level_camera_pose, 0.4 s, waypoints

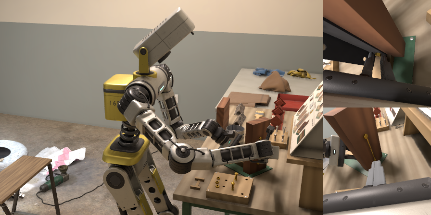R 403 704 1440, 24 47 85, 96 0 -27, 0. L 372 791 1583, 79 59 -17, -60 68 -43, 17. Base. Camera 1667, 0 33 94, 100 0 0
R601676610524547585596500473000 L593698646579559483440568457017 B500500500

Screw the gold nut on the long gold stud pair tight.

L594698646552577463421526444017
